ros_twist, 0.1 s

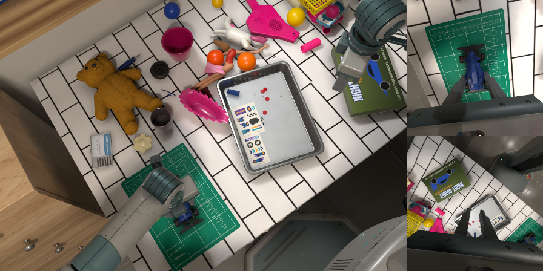R 403 -299 250, 0 0 -100, -34 94 0, 27. L 486 183 35, -2 1 -100, -21 -98 0, 56. Camera 277 180 1099, 28 -17 -94, -68 -73 -7

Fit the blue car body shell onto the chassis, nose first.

right_twist: {linear: {x: 0.000, y: 0.000, z: 0.000}, angular: {x: 0.00, y: 0.00, z: 0.00}}
right_gripper: {position: 0.027}
left_twist: {linear: {x: 0.000, y: 0.000, z: -0.010}, angular: {x: 0.00, y: 0.00, z: 0.00}}
left_gripper: {position: 0.047}
